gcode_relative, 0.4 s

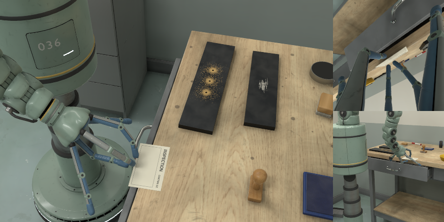R 478 29 13, 58 56 -59, 42 42 81, 26, tips 0 -19 191, 138 -45 165, 11 16 192, -11 16 192, -137 -44 167. Camera 987 -172 776, -58 35 -74, 52 86 0

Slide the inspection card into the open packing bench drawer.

G91 G1 X12.0 Y16.2 Z-5.6 A0.9 B-0.3 C0.1 S26.0
